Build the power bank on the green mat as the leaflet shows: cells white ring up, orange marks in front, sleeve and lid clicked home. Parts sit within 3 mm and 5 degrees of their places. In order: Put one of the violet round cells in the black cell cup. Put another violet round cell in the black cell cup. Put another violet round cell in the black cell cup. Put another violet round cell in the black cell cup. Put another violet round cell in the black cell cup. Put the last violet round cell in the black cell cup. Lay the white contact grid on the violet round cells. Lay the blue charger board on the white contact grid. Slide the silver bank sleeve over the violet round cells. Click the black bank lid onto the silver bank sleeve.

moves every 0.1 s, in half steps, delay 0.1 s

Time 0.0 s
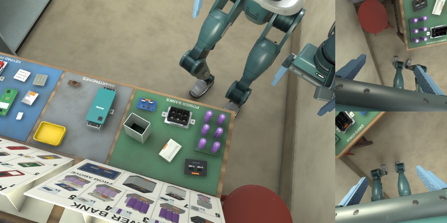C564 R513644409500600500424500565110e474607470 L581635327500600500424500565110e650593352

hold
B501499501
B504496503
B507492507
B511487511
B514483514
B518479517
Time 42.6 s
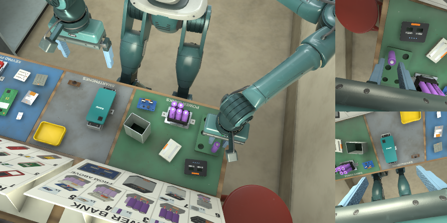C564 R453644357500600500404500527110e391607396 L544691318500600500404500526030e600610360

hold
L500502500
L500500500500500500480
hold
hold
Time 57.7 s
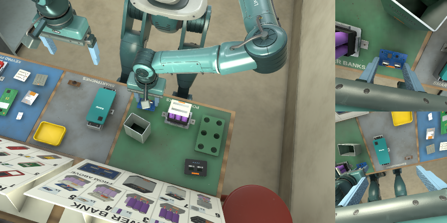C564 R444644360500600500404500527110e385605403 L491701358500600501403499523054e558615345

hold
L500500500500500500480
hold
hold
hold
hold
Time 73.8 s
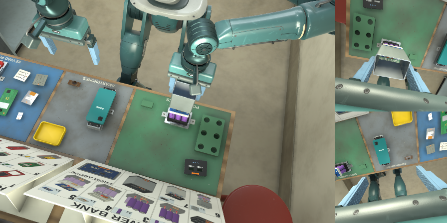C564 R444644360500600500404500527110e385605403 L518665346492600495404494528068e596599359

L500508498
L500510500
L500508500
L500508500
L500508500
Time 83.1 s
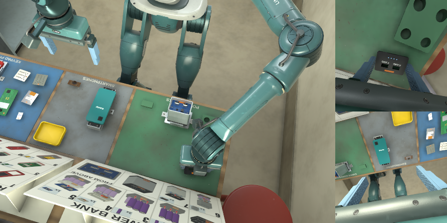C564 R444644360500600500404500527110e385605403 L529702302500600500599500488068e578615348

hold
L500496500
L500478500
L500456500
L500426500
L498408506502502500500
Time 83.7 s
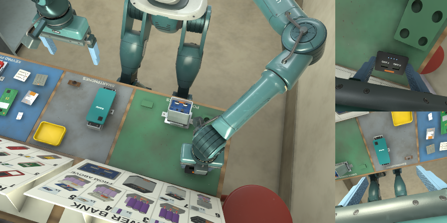C564 R444644359500600500404500527110e385605403 L529696302500600500599500488068e580611349

L493406524502510500500e521448515
L488422543502526500500e523454517
L488448545500552498500e519470513
L490474541502574498500e512488507
L492492534502584498500e510496506
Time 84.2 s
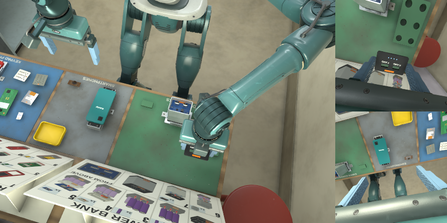C564 R444644360500600500404500527110e385605403 L527677310500600500595500468068e584602352

L493496530502586498500
L493498528500586498500
L493500528500586498500
L493500526500586496500
L493500524500586496500
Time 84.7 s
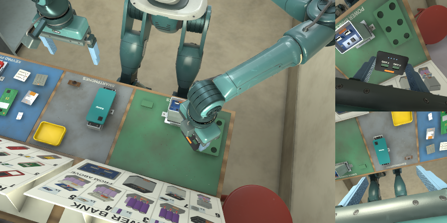C564 R444644360500600500404500527110e385605403 L525676318502600500544499410068e587602353

L493500524500586498500e506496504
L493500526498586498500e506496504
L493500524498586498500e508500504
L491500524498586498500e508500504
L491500524498588500500e510500506
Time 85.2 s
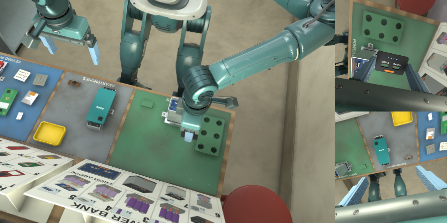C564 R444644360500600500404500527110e385605403 L523676325503600496466497406068e588602354

L491500526498588500500e510500506
L491500528498586500500
L489500529498586500500
L489500533498586500500
L490500537498584500500
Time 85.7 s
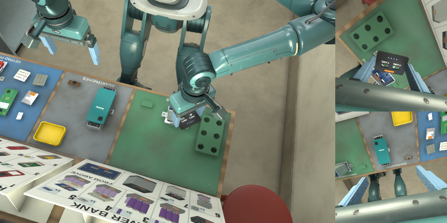C564 R444644360500600500404500527110e385605403 L521676332498600493408496460068e591602355

L486500545498580500500e506498504
L484502549500572500500e504496502
L488508541500548500500
L493514526500520502500
L497510512
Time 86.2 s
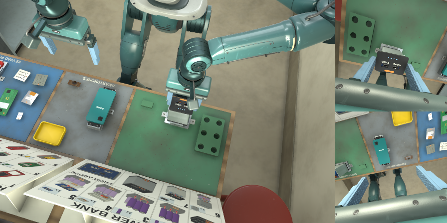C564 R444644360500600500404500527110e385605403 L517676343494600494403495524068e592603356

hold
L500500500500500500500
hold
hold
L500504502
L500506502498502498500
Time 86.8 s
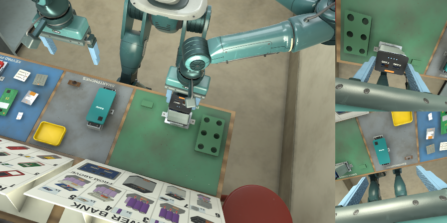C564 R444644360500600500404500527110e385605403 L517678345493600495404494527068e593604356

L500506502
L500506500
L502504500
L504504502
L502504502502500498500
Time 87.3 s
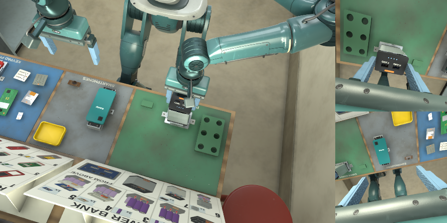C564 R444644359500600500404500527110e385605403 L517679345493600494404495528068e592604356

L502506502504500496500
L500506500508500492500
L498508498510500490500
L498504498508500492500
L500502500
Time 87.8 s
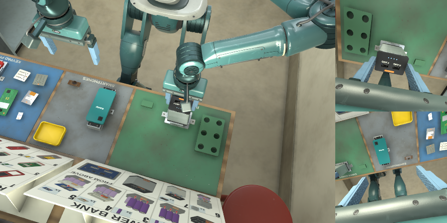C564 R444644360500600500404500527110e385605403 L517681345499600499404500527068e589604354

hold
hold
L500506500
L500510500
L500514500
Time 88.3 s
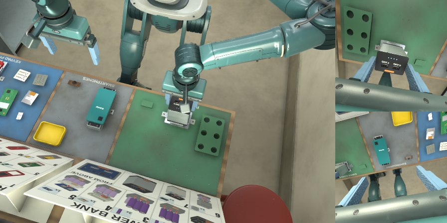C564 R444644360500600500404500527110e385605403 L517681345500600500404500527068e588604353

L500520500
L500524498
L502528500
L502528500
L502526500
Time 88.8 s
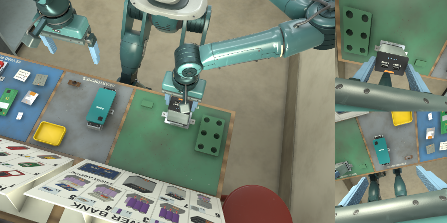C564 R444644360500600500404500527110e385605403 L517682345500600499404500527068e588605353

L502518500
L502510500
L502502500
L500496500
L500496500
hold
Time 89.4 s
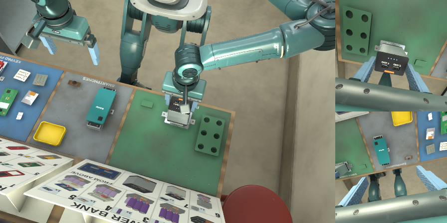C564 R444644359500600500404500527110e385605403 L517681345500600500404500527068e588605353

hold
hold
L500500500
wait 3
L500500500500500500510
L500500500500500500506
hold
hold
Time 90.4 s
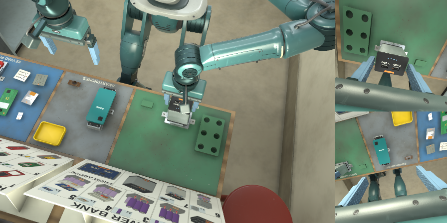C564 R444644360500600500404500527110e385605403 L517681345500600500404500527076e588605353

L500492500
L500476500
L502454502
L502434506
L503420512
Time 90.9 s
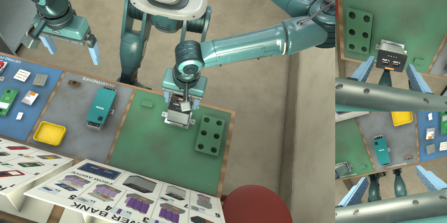C564 R444644359500600500404500527110e385605403 L517675345500600500404500527074e589601355

L505414524
L510416534e517460521
L512424539e517462523
L510438538e513470519
L507456528
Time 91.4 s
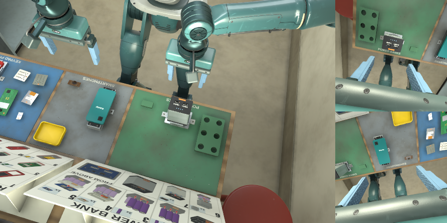C564 R444644360500600500404500527110e385605403 L519655352500600499404500527074e593593359

L505474516
L502490506
L500498502
L500500500
hold
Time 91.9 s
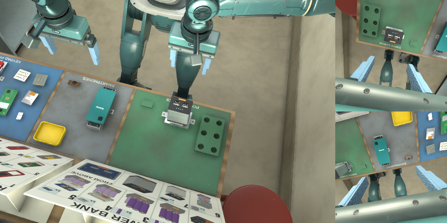C564 R444644359500600500404500527110e385605403 L520648356500600500404500527074e594591361

hold
hold
hold
hold
hold
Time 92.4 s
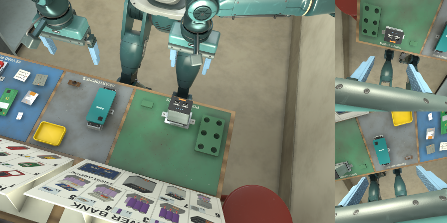C564 R444644360500600500404500527110e385605403 L520648356500600500404500527074e594591361

hold
hold
hold
hold
hold
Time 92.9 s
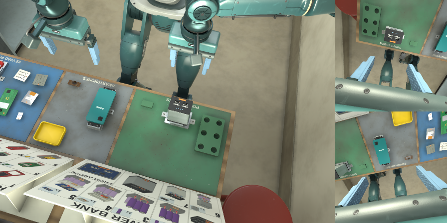C564 R444644360500600500404500527110e385605403 L520648356500600500404500527074e594591361

done
